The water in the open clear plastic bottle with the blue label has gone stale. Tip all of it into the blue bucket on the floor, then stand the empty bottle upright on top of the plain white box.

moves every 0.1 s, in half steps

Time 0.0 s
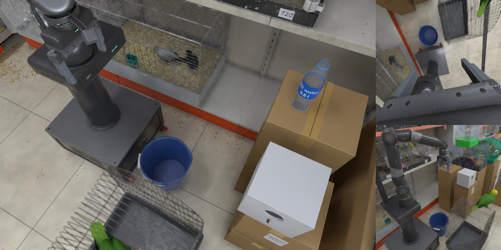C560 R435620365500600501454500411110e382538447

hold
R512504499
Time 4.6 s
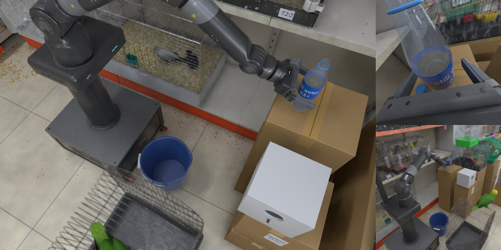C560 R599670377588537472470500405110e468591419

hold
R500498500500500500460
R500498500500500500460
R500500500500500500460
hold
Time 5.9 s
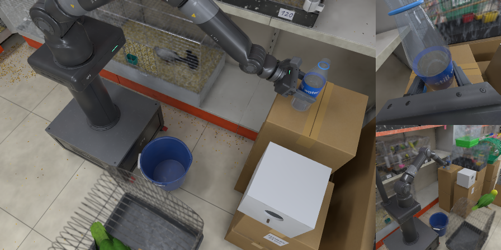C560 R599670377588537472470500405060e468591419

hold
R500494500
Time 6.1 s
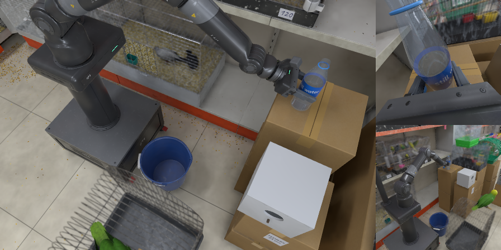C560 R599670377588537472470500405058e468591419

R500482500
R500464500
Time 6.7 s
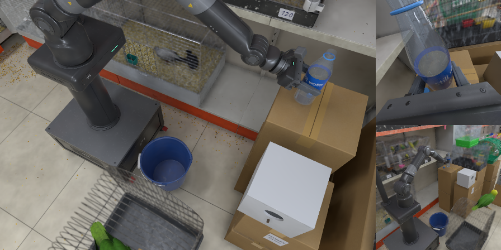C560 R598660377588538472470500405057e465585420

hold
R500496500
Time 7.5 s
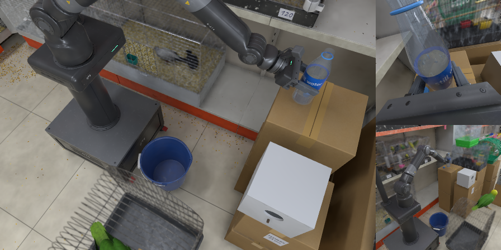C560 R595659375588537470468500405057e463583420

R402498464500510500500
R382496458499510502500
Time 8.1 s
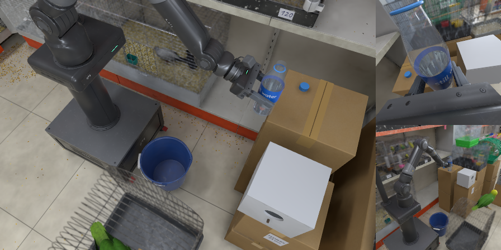C560 R558659364583539461458500409057e445565418

R366516479503512504500
R369534491503512506500
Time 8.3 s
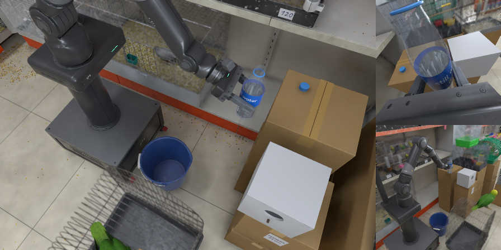C560 R544660362581540458454500411057e439560418

R373550500504510509500
R380566509507508513500
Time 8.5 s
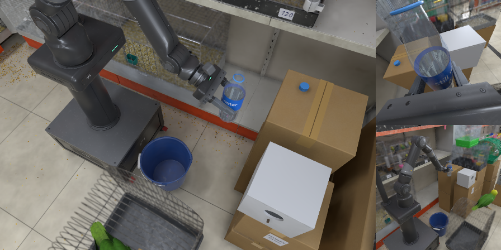C560 R531665362578543455450500413057e436558419

R388578515509508514500
R396590522509508514500
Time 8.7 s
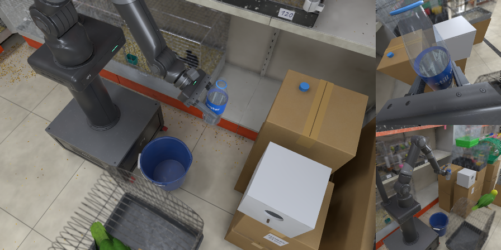C560 R519673364575548455448500414057e434557418

R401596524509506516500
R407602530511504517500
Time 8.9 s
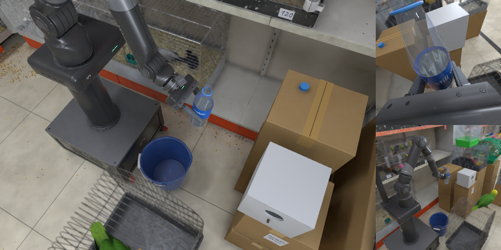C560 R511680365572552454446500416057e436559416

R414604534511504517500
R420610535511504517500
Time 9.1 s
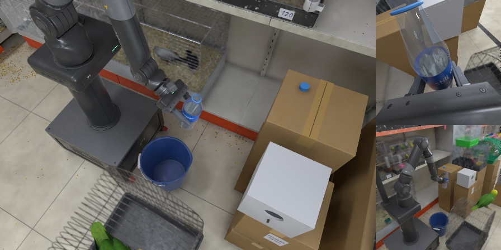C560 R500694369567559456445500417057e439562413

R423612534511502517500
R427614536513502518500
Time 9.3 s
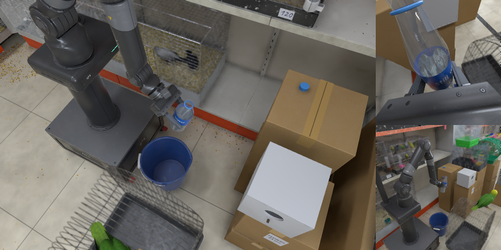C560 R492706373563565458444500417057e445568409

R430614538513502518500
R431616540512502520500
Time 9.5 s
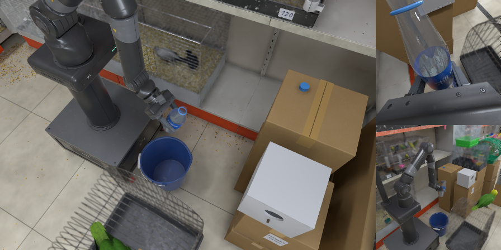C560 R484718377558571460444500417057e450576405

R431616540514502521500e559588470
R434614540515502519500
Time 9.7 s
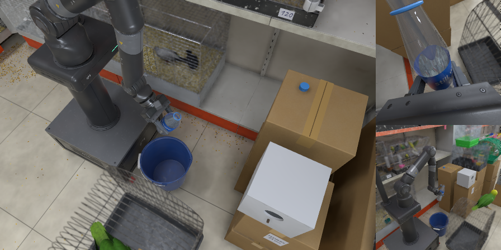C560 R477730381553577463443500418057e457585402

R434614540515502519500
R432614539515502519500
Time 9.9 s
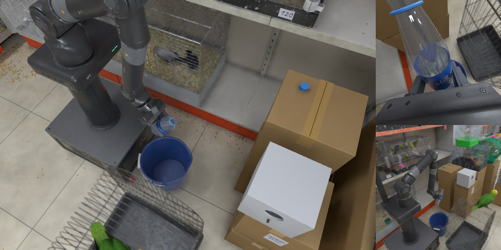C560 R470742385547582467442500418057e462596398

R433614541514502521500
R432614543514502521500
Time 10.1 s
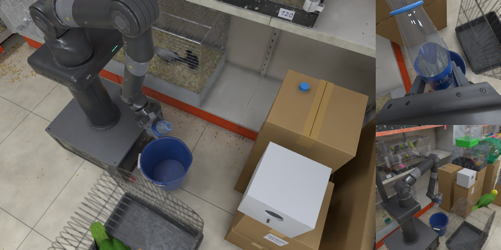C560 R463754389541586471442500419057e466607395

R432612543515502519500
R433612541515502519500
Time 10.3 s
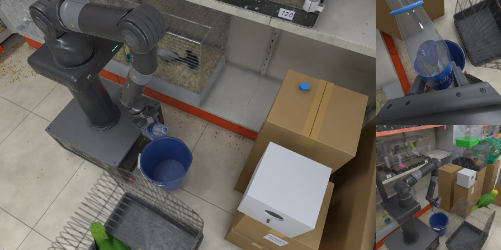C560 R456767393535590475441500419057e469620393

R435610542515500519500
R438604540513500518500
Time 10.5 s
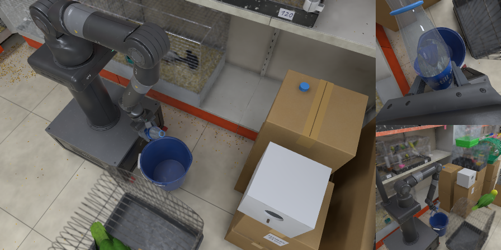C560 R451776397530593478441500419057e470632391

R444592534513502518500
R459568526509502514500
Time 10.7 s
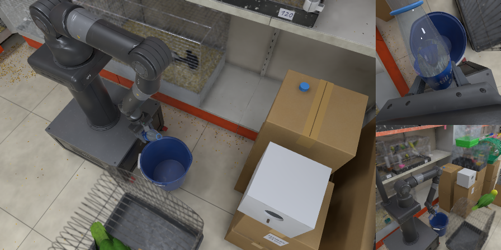C560 R445787401524596483441500419057e470643390

R473542517507500508500
R485520510504500505500
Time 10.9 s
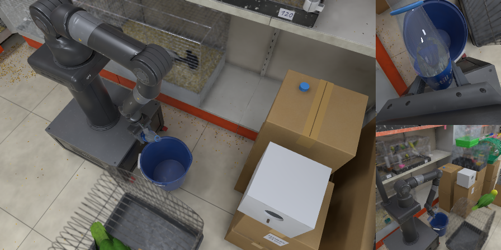C560 R441794403519597486440500420057e470648390

hold
hold
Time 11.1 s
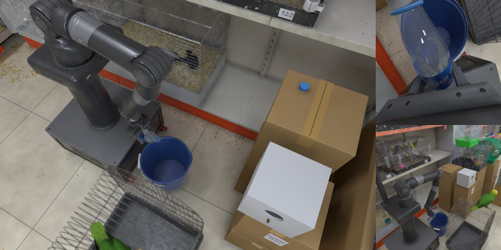C560 R440795404518597487440500420057e470649389

hold
hold
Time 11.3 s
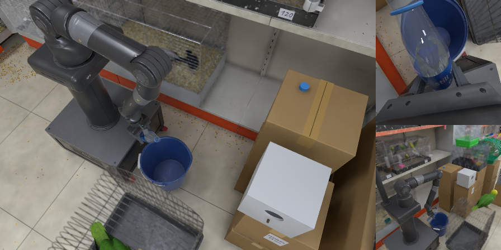C560 R440795404518597487440500420057e470649389

R491506509505500507500
R478516516510500515500
